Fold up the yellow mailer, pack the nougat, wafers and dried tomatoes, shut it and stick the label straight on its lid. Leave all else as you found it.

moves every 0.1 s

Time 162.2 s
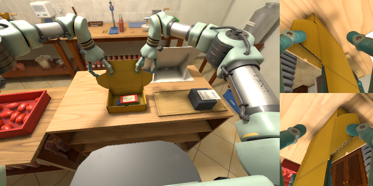C548 R507591380476597502513505401074t500455647i540521647m462524646e568536326 L450591375523597506495495600074t500545646i540479646m461476646e407528307

R496504485493530509500 L507504486495470490500i499498501
R492505486492529509500 L512505488494470490500i498497501
R488505487493527509500i498503499m499497500 L514505490494473490500m499502500
R486503489497513509500 L516503491498488490500i497496500
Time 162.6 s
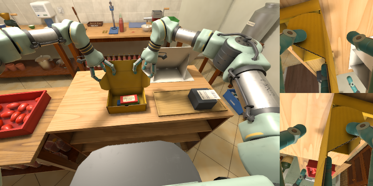C548 R504592376467594503476495403074t500455647i541520647m462524646e576541325 L454593371532594509459505591075t500545646i541480647m462476646e400530304

R487500490502496510500i497504500 L514500492504504491500
R490498491506482510500m498497500 L511498493509517492500i496496500m499502500
R493497491509475510500i496503500m498498500 L509496493511524492500m500500501
R495496491510473509500i495502500m500501500 L507496493512528493500m500499500
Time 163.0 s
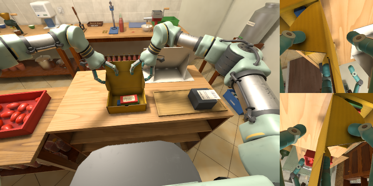C548 R500592373455589502492498400075t500455647i541524646m460520646e580545325 L458592369543589511473501596075t500545646i540476647m460478647e395535302

R497496491511472509500i495501500 L506496492512529493500
R498497490511472509500 L504497491513528494500
R500498489511472509500i495499500 L503498489513528493500
R500499487512473508500i496498500 L503499486513526494500i497501500
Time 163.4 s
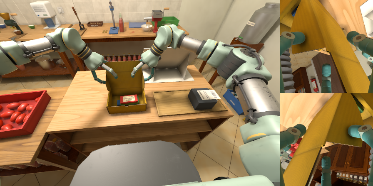C548 R499591369446584497527513405075t500455647i539525646m461522646e583549324 L460591366554584507509486599075t500545646i539475647m461477646e392539301

R500502484512476507500i497497500 L503502484512524495500i497502500
R501506481510481505500 L503505481511520497500
R502508480509486503500i498497500 L502509480509515499500i497502500
R502509482506490502500i498497500 L502509482507510500500i498502500
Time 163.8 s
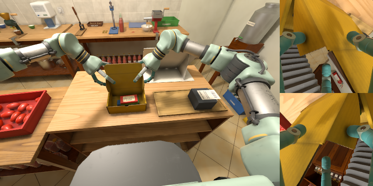C548 R499593363442581493549528418073t500455647i538524646m461522646e588552322 L461593360559581503534472590074t500545646i538476647m461477646e388543298

R502507486505493501500 L502507487505506500500i498502500
R501504492i498498501 L501503492i498502500
L501501496
R500500498 L501500498500501500500i499502500
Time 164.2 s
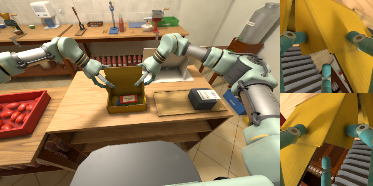C548 R500595360442581493554532422073t500455647i538522647m461522646e590554322 L461595357559581504539468586074t500546646i538477647m461477646e386544296

Ri499499500 Lt500499500e503498502
hold
hold
hold
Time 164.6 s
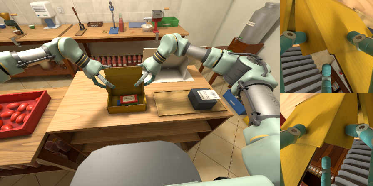C548 R500595360442581493554532422073t500455647i538522647m461522646e590554321 L461595356558581503540468586074t500546646i538477646m461477646e386543297

R500502495501499500500i499500500 L501501496501501500500
R500505491502498500500i500501500 L501504493502503500500
R501509486503496500500 L501509488503506501500i500502500
R501512482504495500500t500501500 L502512484505508502500t500498500
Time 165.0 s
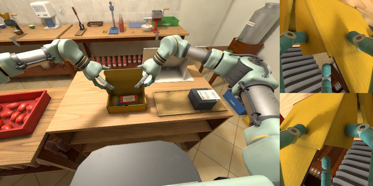C548 R500597358442581493556534424074t500454647i539522647m461522646e592555321 L461597354558581503543467584074t500545646i538478646m461477646e385544296

R501515481506493499500 L502515482506509502500
R501516481506491499500 L502516482506510501500
R502518483507490501500 L500518483507510500500
R503518485507490503500 L499518485507511498500
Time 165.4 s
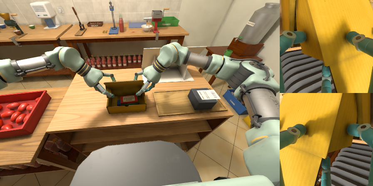C548 R500603352443582494564539433075t500455647i540523647m461522646e595558319 L461603348557582502553461575074t500545646i539478647m461477646e382547293

R504516488506491504500i498499500 L499516488507509497500
R504511491505493504500 L499511492505507497500
R502506495t500502500 L500507495503504498500i499501500
R501502497501498501500
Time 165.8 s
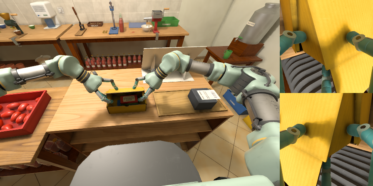C548 R501608348440580494567546442074t500454647i539523647m461522646e598562317 L461608345560580502559454567074t500545647i539478646m461477646e379551291

hold
hold
Lt500500501
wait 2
R501499499i498498500
hold
Lt500500499
hold
Rt500502499
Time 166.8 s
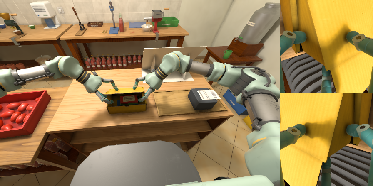C548 R502608348440580494568546443073t500455646i539522647m461522646e598562317 L461608345560580502559454567074t500545647i539478647m461477646e379552291

Li500501501
hold
R505498499t500502500
R512498499i499499499
R523497501 Lt500499500
R534497502i501501500
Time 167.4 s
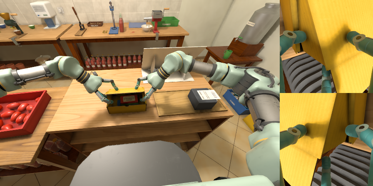C548 R505608349440580494568546443072t500456646i537521646m461522646e601562315 L461608345560580502559454567074t500545646i539478647m461477646e380551291

R539491501 Li500501499
R536480499499501500500t500500501
R526464494498501499500t500499500 Li499501499
R512449490497501498500
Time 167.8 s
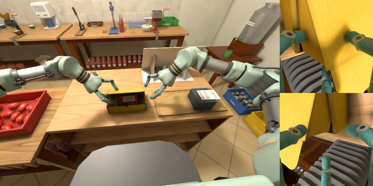C548 R518602349440580494567545442072t500456647i538522647m461522646e609558310 L461608345560580502559454567074t500545647i539477646m461477646e379552291

R495441486497501498500t500499500
R477441484
R462451483499501499500e474472517
R451463483e465475521
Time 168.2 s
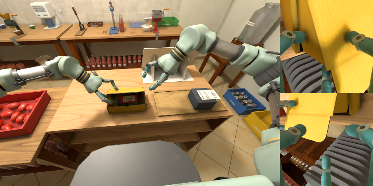C548 R512581344442581492567543440073t500455647i538522647m461522646e606547313 L461608345560580502559454567074t500545647i539478646m461477646e379552291

R447479485
R446494486
R453505487
R463512487 Li499500501
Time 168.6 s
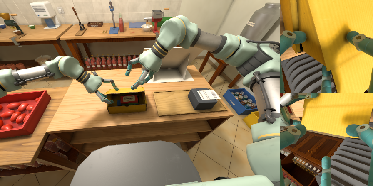C548 R493578339442581492568542439073t500455647i538522647m461522646e592543320 L461609345560580502559454567074t500545647i539478646m461477646e380552291

R478514488 L495498498
R490513489 L486497497
R498509492 L472497496
L460496495i501500499
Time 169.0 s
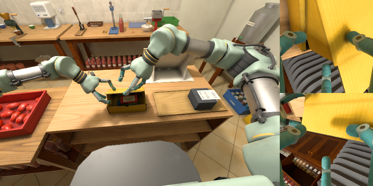C548 R487582335442581492567542439073t500455647i538522647m461522646e588546322 L456608345560580502559454567074t500545647i538478647m461477646e377552288

L452500500497493501500
L452507510491482502500i501500500
L458517521485470503500
L466526531480459504500
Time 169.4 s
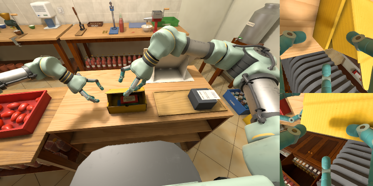C548 R487583335442581492567542439073t500455647i538522647m461522646e589546322 L439611348558581506545462581074t500545647i539478647m461477646e373552283

L471531537478452504500e513505517
L474532539478449503500t500501500
L478531543480452502500
R501499498 L488529550483458501500
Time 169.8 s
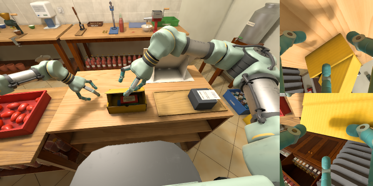C548 R487583335442581492567542439073t500455647i538522647m461522646e588546322 L428623363548586515488489599074t500545647i539478647m461477646e378555289

R501501497 L505522552488472500500
R502505495i501501500 L526512549494491501500
R502510492500500499500 L543503541499507501500
R502517488 L557498527501513501500
